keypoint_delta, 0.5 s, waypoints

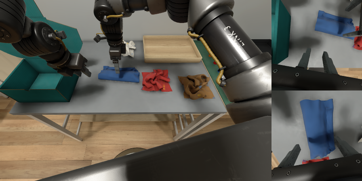R -93 417 464, -2 100 0, -1 0 100, 98. L -221 354 334, 12 93 34, 99 -8 -13, 34. Base. Head -14 55. Camera 514, 0 82 57, 100 0 0

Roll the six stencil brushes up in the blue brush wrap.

R491501496494501500515500499 L493496488503499499503500499
